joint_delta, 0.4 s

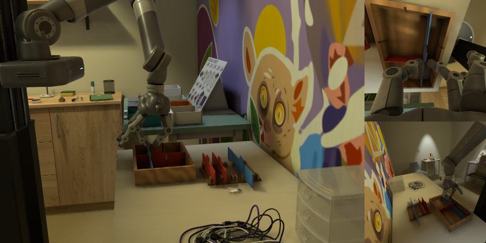R joints -43 60 -51 128 63 52 87, 426 -29 114, -11 0 -99, -97 -24 11, 9, tips 0 -17 175, 30 106 171, 0 15 177, -30 108 170. Torso joints 872. Camera 562 -1250 482, -2 97 -24, 100 2 -2

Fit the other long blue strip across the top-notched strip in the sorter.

R573474539417419474240503t500498501i500518487m500501501r500512491 T499
